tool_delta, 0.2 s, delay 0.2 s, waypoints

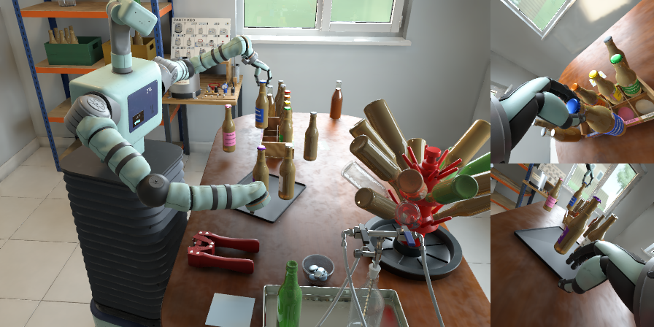R 31 802 1126, -11 95 29, 35 -24 90, 30, tips 12 18 104, 20 61 105, 5 61 106. L 80 595 1805, 0 100 -1, -98 0 -19, 21, tips 13 -21 105, 21 -54 106, 6 -54 105. Base. Camera 899, 0 49 87, 100 0 0

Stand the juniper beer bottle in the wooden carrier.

R500499500500500500499t500501500i500499500m500499500 L437457495500499486485t502477492i497513496m499510496 B500501500
